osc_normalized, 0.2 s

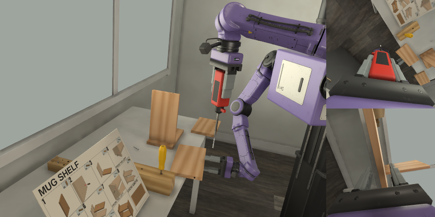R 409 -102 769, 94 -34 0, 0 0 100, 50. L 531 250 1242, 0 0 -100, 25 -97 0, 46. Base. Camera 831 1003 1458, -16 -93 -34, -99 14 7

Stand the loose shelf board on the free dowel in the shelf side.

[0.112, -0.036, -0.001, -0.001, 0.006, 0.007, -0.07, 0.000, 0.000, 0.000, 0.000, 0.000, 0.000, 0.23, 0.000, 0.000, 0.000]
